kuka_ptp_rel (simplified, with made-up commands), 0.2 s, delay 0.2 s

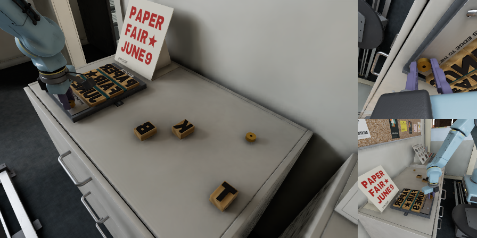R joints -49 40 -12 111 7 35 -121, 430 307 35, 0 1 -100, 68 74 0, 25. Torso joints 410. Base. Camera 305 -267 434, 53 52 -67, 71 -70 2

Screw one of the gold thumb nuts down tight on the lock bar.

PTP_REL {A1 -5.29, A2 1.46, A3 -6.72, A4 -0.53, A5 6.64, A6 2.81, A7 18.27}
GRIP(15.1)
SET_torso({t1 -1.5})
